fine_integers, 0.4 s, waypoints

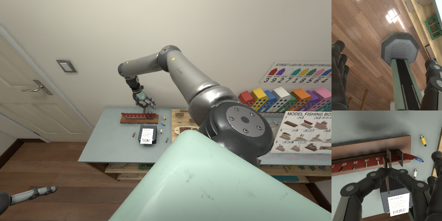R 593 -405 152, -13 -10 -99, -79 -58 17, 0, tips 0 -8 144, 23 78 145, 0 6 145, -23 79 145. L 432 223 303, 0 0 -100, 0 -100 0, 126, tips 0 76 145, 23 -74 147, 0 -74 147, -23 -74 147. Base. Head -51 49. Camera 106 -61 763, 41 -51 -75, -78 -63 0
59255,-40484,15214,26664,-13500,-1118,0,0,-770,14361,2303,7776,14519,0,641,14528,-2303,7889,14468,43207,22276,30278,-31415,-14,32,12610,0,7574,14486,2303,-7405,14655,0,-7405,14655,-2303,-7405,14655,0,0,0,-8886,8499

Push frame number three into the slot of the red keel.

60222,-39686,14571,26827,-13143,-1102,0,0,1156,13322,2303,7742,14534,0,-2328,12620,-2303,7856,14484,43199,22245,30303,-31424,-8,19,12610,0,7574,14486,2303,-7405,14655,0,-7405,14655,-2303,-7405,14655,-7,-3,-1,-8868,8499
